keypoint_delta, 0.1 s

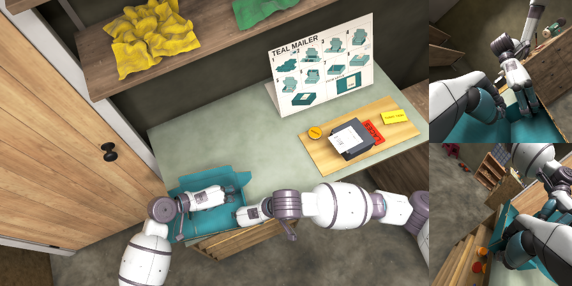R -41 1169 246, -3 97 24, -99 0 -14, 4, tips 22 52 151, 29 75 153, 6 77 153. L -111 1090 294, 42 88 23, -84 47 -28, 0, tips 21 -49 153, 30 -65 155, 6 -64 155. Base. Camera 1200, -13 90 42, 99 15 0

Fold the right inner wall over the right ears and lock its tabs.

R500501500496499499505499501t502520491i500489496m501493497 L530515513537483500533477500t502488495i499510496m500505498 B500500500
